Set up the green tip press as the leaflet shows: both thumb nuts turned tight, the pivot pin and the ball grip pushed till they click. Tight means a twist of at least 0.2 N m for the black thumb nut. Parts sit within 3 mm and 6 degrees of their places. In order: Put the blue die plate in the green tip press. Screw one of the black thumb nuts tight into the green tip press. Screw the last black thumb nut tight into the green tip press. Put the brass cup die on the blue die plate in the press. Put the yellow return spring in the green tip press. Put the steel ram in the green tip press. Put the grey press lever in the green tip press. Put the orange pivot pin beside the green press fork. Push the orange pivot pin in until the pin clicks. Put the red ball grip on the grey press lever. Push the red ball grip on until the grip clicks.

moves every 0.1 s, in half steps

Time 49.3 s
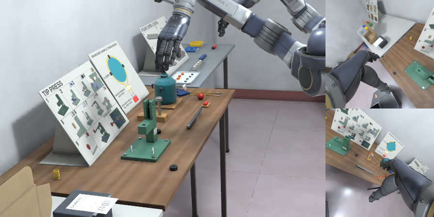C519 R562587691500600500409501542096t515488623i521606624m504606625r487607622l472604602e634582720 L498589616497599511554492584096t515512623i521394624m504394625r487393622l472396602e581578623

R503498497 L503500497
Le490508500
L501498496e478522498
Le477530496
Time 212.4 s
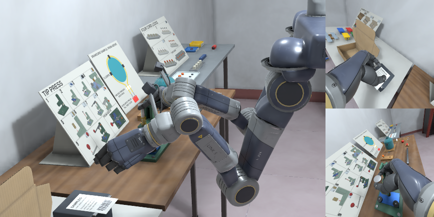C519 R474634640420553527532499595012t515528624i515564625m507545563r490543556l478541551e566651625 L456625521446561557573500569020t515477625i515429625m506456574r490460566l478461560e540658537

R503508500
R503510500
R503510503
R503510503
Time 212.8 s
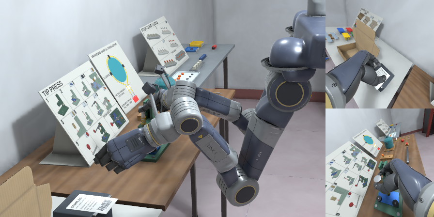C519 R474636640420553527532499595012t515528624i515564625m507545563r490543556l478541551e567652626 L456625521446561557573500569020t515477625i515429625m506456574r490460566l478461560e540658537

R502508501
R503508500
R503510500
R503510500
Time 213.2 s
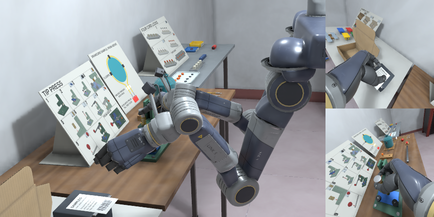C519 R474639640420553527532499595012t515528624i515564625m507545563r490543556l478541551e568653626 L456625521446561557573500569020t515477625i515429625m506456574r490460566l478461560e540658537

R504510501
R504510501
R502508501
R502506501
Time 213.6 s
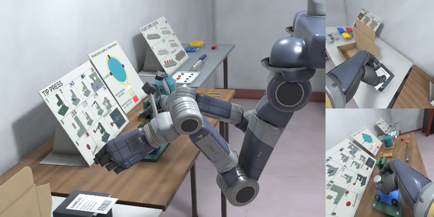C519 R474641640420553527532499595012t515528624i515564625m507545563r490543556l478541551e569653626 L456625521446561557573500569020t515477625i515429625m506456574r490460566l478461560e540658537

R502504501
R504502501
R504500501
hold
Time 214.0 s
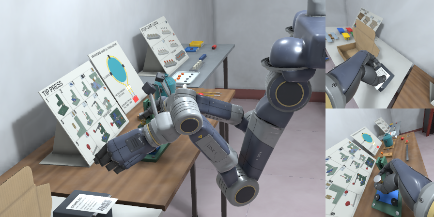C519 R474642640420553527532499595012t515528624i515564625m507545563r490543556l478541551e569654626 L456625521446561557573500569020t515477625i515429625m506456574r490460566l478461560e540658537

hold
R502498501t501512497i502488497
Rt500504499i500497499
Rt500499500i500501500
Rt500498500i500502500
Rt500496500i500503500
